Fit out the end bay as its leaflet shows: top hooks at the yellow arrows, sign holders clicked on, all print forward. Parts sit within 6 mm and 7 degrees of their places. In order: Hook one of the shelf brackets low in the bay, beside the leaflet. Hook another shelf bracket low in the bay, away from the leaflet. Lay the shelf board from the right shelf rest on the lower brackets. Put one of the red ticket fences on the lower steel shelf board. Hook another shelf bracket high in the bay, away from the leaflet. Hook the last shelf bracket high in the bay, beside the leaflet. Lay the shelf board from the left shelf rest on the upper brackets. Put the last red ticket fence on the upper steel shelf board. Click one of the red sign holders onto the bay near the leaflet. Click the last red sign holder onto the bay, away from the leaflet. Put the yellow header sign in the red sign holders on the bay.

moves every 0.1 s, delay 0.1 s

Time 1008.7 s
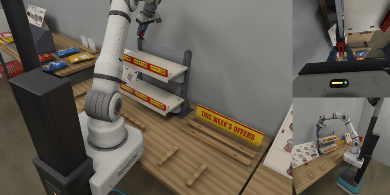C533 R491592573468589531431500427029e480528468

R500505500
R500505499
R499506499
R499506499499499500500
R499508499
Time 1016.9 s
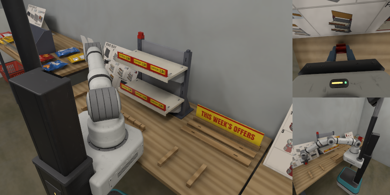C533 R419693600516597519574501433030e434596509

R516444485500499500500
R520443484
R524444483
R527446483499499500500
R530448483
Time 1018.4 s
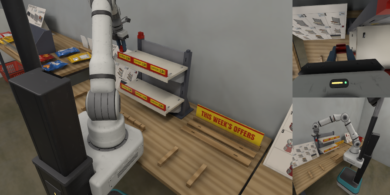C533 R466614569515597519576501435030e460527469

R545468472
R546470472
R547472471
R549475471500501499500
R550478471
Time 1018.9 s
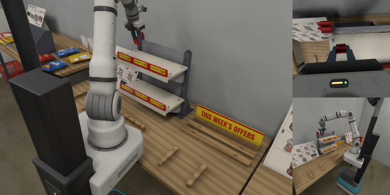C533 R490597553515597519576501435030e468518452

R551481471499501500500
R552483471499501500500
R553485471
R552488470500502499500
R553491470
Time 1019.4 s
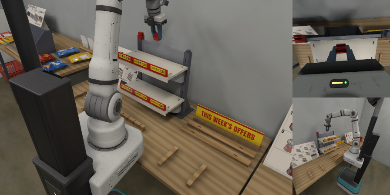C533 R518587536515597519575501434030e473515441

R553494470
R552498472499501500500
R548501473
R538507479500501499500
R526513485500501499500
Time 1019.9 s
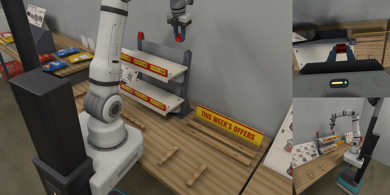C533 R545584520516597518574501432030e480515437

R516515491
R510515495
R505509497
hold
R499500500
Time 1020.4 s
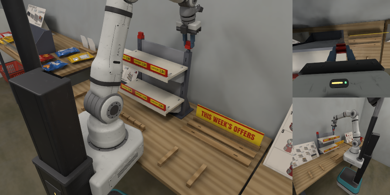C533 R554591515517597518573500432030e483515437

hold
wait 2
R500500500
R499502500
R499504500
R499505500
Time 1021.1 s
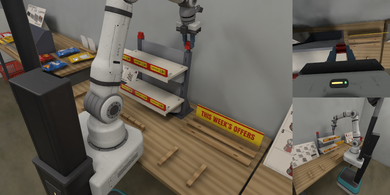C533 R554592515517597518573500432030e483515437

R500505500
R500505500
R500505500
R499505501
R499506501
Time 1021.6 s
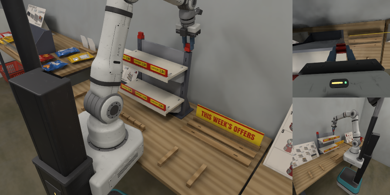C533 R554594515517597518573500432030e483515438

R499507501
R499508501
R499510501
R499510501500500501500
hold
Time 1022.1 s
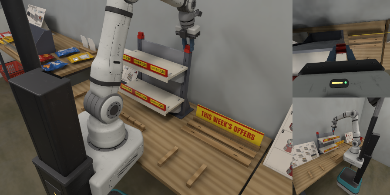C533 R554596515517597518573500432030e484516438

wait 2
R500503500
R500500500500500501514
hold
R500499500500500500500
hold
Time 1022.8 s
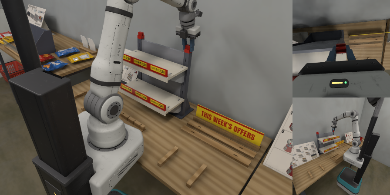C533 R554596515517597518573501432035e484516438

hold
hold
R500486500500500500507
R501473500500501500487
R507469499501507501500
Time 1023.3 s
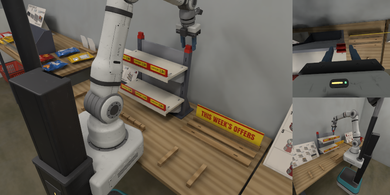C533 R554592515517597518573500432051e483515437

R515475497502513502500
R526492494502520503500
R534509491502525504500
R540525487501527505500
R542537484501527505500
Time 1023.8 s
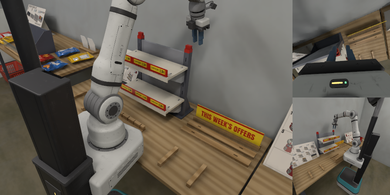C533 R566587512517597516546506412031e488517439

R538545480500526505500
R534548478500524504500
R530551477500522504500
R527553476499521504500
R525553475499521504500
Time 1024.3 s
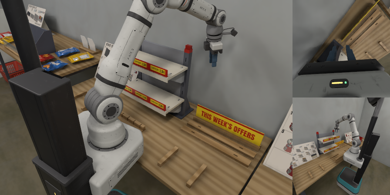C533 R585613500513599509501509400031e504525444

R523553476499521504500
R523553475499521504500
R524554476499521504500
R524554476499521504500
R523553477499521504500
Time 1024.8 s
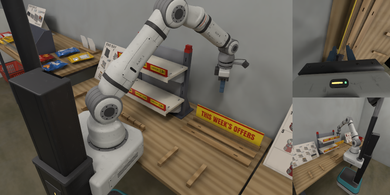C533 R598642487507600503462505408031e521537446

R521551479499520503500
R518547481499519503500
R513536486500515502500
R508524491500510501500
R503511495500505501500
